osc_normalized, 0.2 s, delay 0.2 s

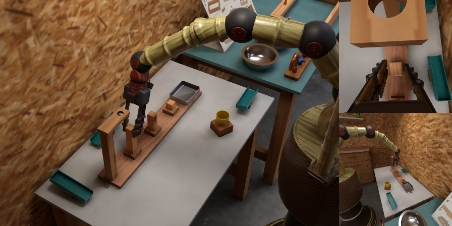R 641 451 141, -11 33 -94, 96 28 -1, 42. Base. Camera -412 1194 1415, 55 -49 -68, -67 -74 0

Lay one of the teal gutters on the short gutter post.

[0.020, -0.062, 0.176, 0.000, 0.000, 0.000, 0.36, 0.000, 0.000, 0.000]
